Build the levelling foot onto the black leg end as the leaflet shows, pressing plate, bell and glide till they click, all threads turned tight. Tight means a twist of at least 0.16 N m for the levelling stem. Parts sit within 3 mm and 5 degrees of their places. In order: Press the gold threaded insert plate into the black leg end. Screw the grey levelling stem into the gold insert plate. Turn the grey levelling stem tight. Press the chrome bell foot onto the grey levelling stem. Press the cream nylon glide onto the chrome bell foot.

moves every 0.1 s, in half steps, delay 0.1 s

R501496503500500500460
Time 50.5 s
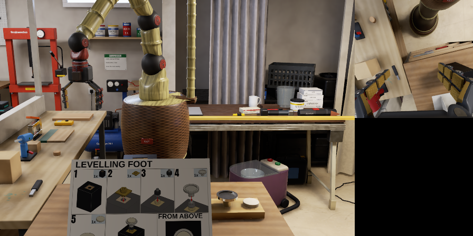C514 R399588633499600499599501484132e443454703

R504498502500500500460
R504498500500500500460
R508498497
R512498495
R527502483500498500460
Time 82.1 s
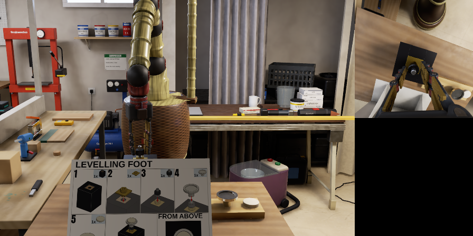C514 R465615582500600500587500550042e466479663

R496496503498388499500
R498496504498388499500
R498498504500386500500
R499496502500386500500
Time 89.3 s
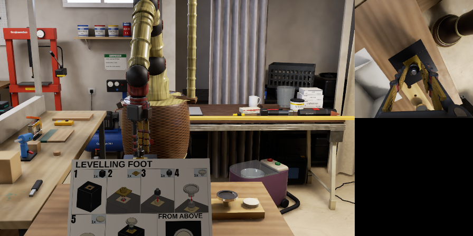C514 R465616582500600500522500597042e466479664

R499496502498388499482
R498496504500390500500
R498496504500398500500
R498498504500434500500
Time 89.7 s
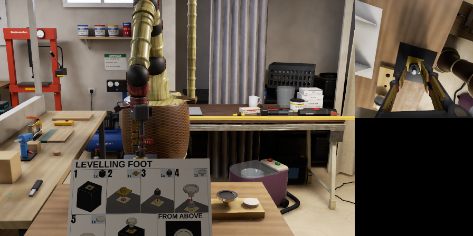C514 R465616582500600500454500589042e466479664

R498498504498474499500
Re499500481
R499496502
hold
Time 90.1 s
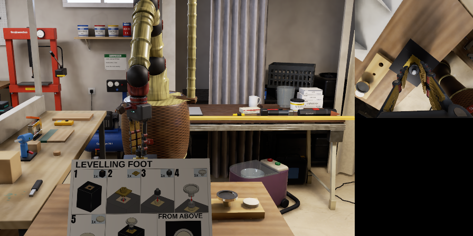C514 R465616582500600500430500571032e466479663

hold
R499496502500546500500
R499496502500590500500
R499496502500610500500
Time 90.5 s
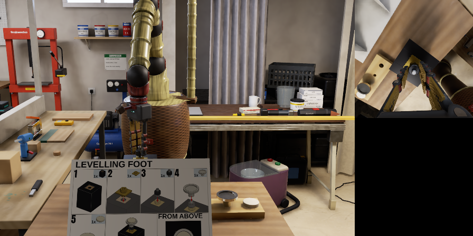C514 R465616582500600500438500579032e466479663

R499496502502610501500
R499496502502610501500
R499496502502612501500
R499496502502612501500
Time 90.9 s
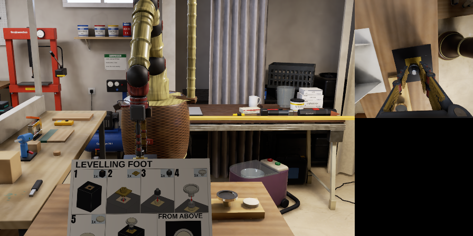C514 R465616582500600499523501597032e466479663

R499496502502610501500
R499496502501610498500
R501496503501612498500
R501496503500612500500
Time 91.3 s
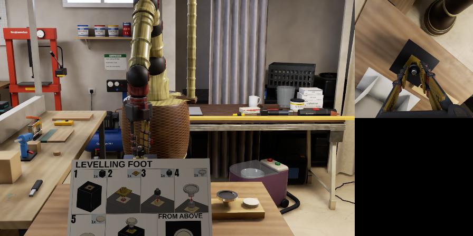C514 R464616582500600500586500550032e466479663

R501496503500612500500
R501496503501612498500
R501496503500610500500
R501496503500610500500
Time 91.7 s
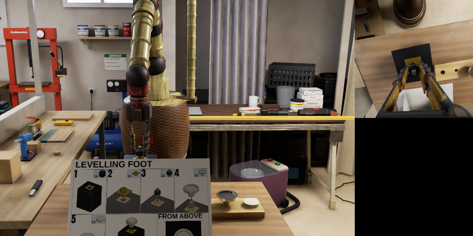C514 R464616582500600500598500482032e466479663

R501496503500612500500
R501496503502612501500
R501496503502612501500
R502496501502610501500
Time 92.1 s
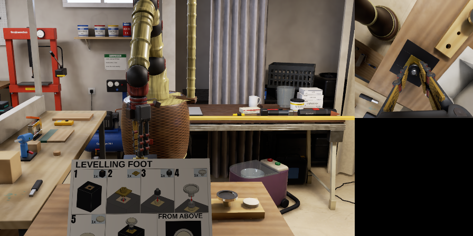C514 R464616582500600499546499411032e466479663

R502496501502610501500
R500496500502612501500
R500496500503612499500
R500496500503612499500
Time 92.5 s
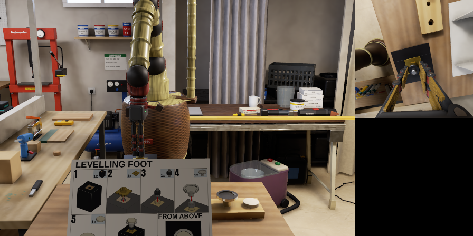C514 R464616582500600499468499405032e466479663

R500496500503610499500
R500496500501610498500
R500496500501604498510
R499496502501568498500
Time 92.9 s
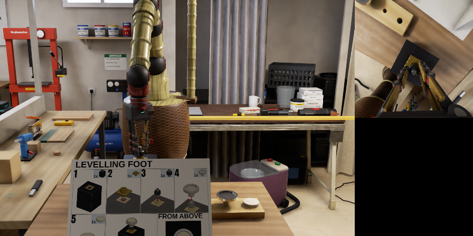C514 R465616582500600500410500457032e467479663

hold
hold
R498498504
R498498504500500500500
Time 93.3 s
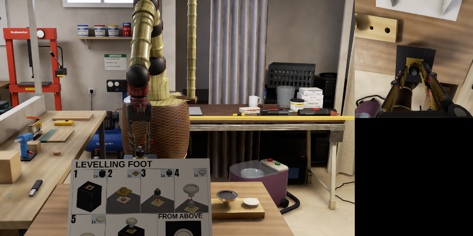C514 R465616581500600500403500476041e466479663

R498496504500492500500
R498496504500456500500
R498496504498414499500
R498496504498394499500
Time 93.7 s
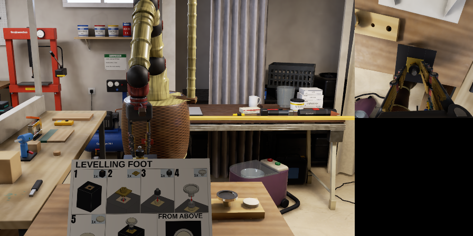C514 R465616582500600500407500464042e466479663

R498496504499390497500
R498498504501390498500
R496498503500388500500
R497496501498388499500
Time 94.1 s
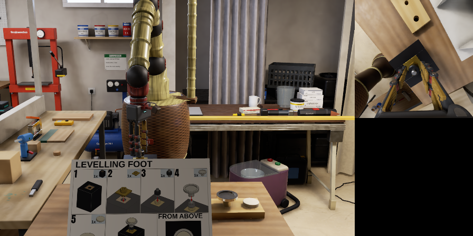C514 R465616582501600500459500409042e466479663

R498496504498390499500
R498496504498390499500
R498496504500390500500
R499496502500390500500
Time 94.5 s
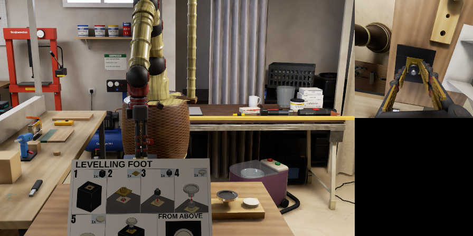C514 R465616582500600500538499408042e466479663

R499498502501390498500
R498498504499388497500
R496496503498388499500
R498496504498390499500
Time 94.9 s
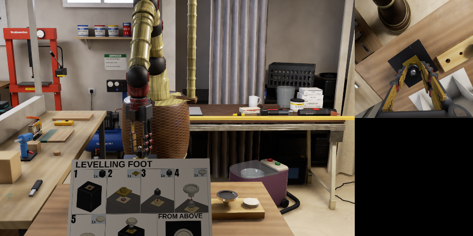C514 R465616582501600500593499463042e466479663

R498496504498390499500
R498496504500390500500
R497496501500390500500
R499496502498390499500
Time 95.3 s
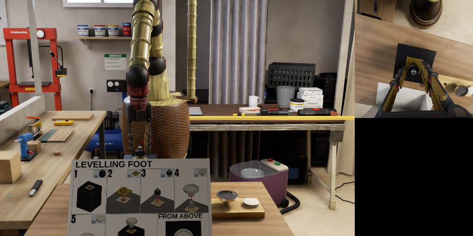C514 R465616582500600500591500542042e466479663

R498496504498388499500
R498496504498388499500
R499496502500390500500
R499496502500390500500
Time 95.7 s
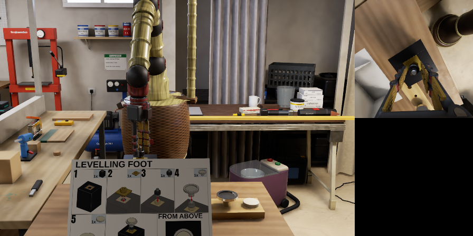C514 R465616582500600500532500595042e466479663

R499496502499390497482
R498496504499390497500
R496496503498396499500
R498496504500434500500
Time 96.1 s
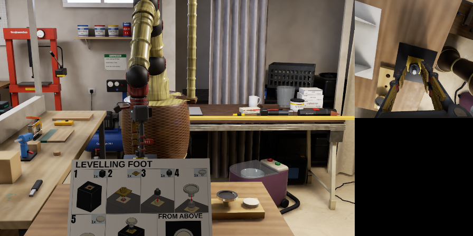C514 R465616582501600500446500584041e466479663

R498496504500474500500
hold
hold
hold
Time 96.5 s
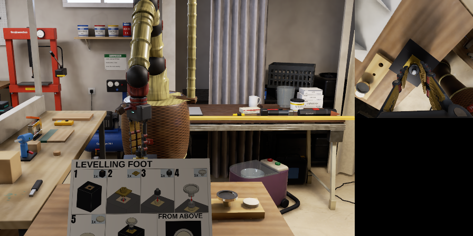C514 R465616582500600500430500572032e466479663

hold
R499498502500546500500
R499498502500590500500
R499498502500610500500
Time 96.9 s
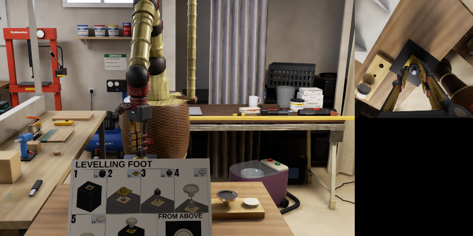C514 R465616582500600500447500585032e466479663

R499498502500612500500
R499498502502612501500
R499498502502612501500
R499498502502610501500
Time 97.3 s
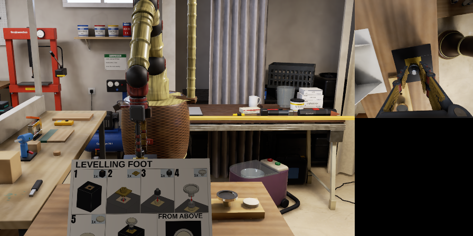C514 R464616582501600499515500599032e466479663

R499498502502610501500
R501498503502612501500
R501498503502612501500
R501498503500610500500
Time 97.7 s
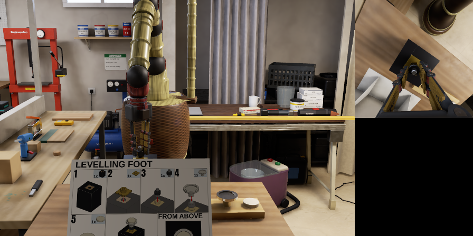C514 R464616582500600499582500557032e466479663

R501498503500610500500
R501498503500612500490
R501498503500612500500
R501498503500612500500
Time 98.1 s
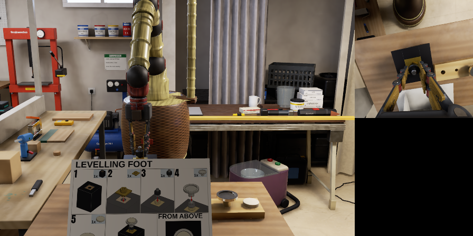C514 R464616582500600500596500471032e466479663

R501498503502612501500
R501498503502612501500
R501498503502610501500
R502498501502610501500
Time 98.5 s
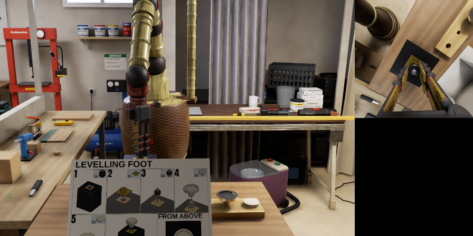C514 R464616582500600499545499411032e466479663

R502498501502612501500
R502498501502612501500
R500498500502610501500
R500498500503610499500
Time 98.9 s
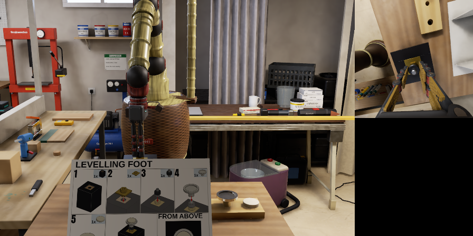C514 R464616582500600499476499403032e466479663

R500498500503612499500
R500498500503612499500
R500498500501604498510
R499498502501566498500
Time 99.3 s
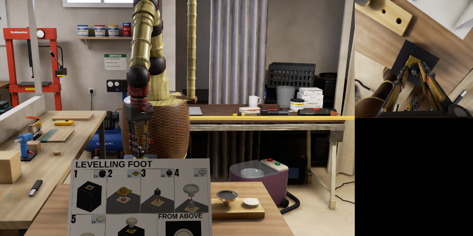C514 R465616582500600500413500450032e467480663

R499498502501526498500
hold
Re499498486
R498496504
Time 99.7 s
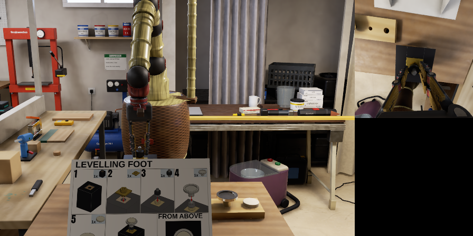C514 R465617582500600500402500478036e466480663

R498496504500492500500
R498496504498456499500
R498496504498414499500
R498496504498394499500
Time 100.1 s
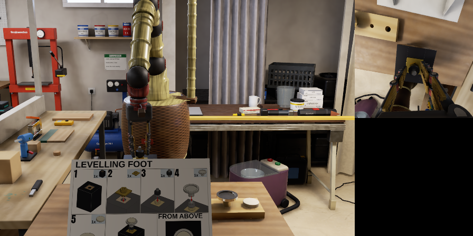C514 R465617581500600500406500466042e466479663

R498496504500390500500
R498496504500388500500
R499496502501388498500
R499496502499390497500
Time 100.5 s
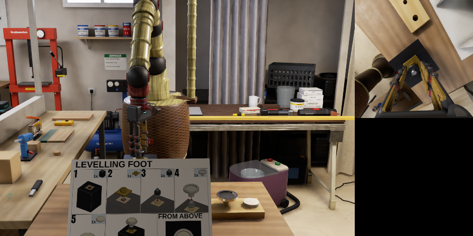C514 R465617582500600500458500409042e466479663

R496496503498390499500
R495496504498390499500
R498496504500390500500
R499498502500390500500
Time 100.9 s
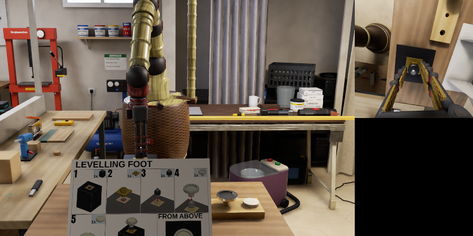C514 R465616582500600499536499407042e466479663

R499498502500388500500
R498496504499388497500
R498496504499390497500
R498496504498390499500
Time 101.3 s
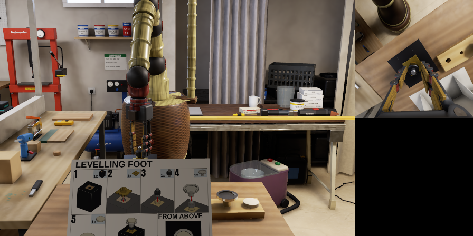C514 R465617582500600500593500462042e466479663

R498498504498390499500
R499496502500390500500
R498496504500388500500
R499496502498388499500
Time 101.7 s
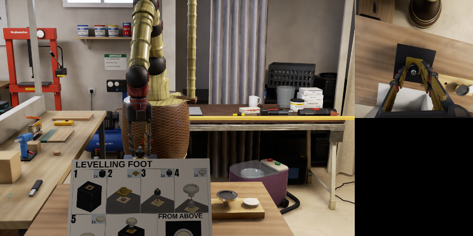C514 R465616582500600500587500549042e466479663

R498498504498390499500
R496498503498390499500
R498496504500390500500
R499496502500390500500
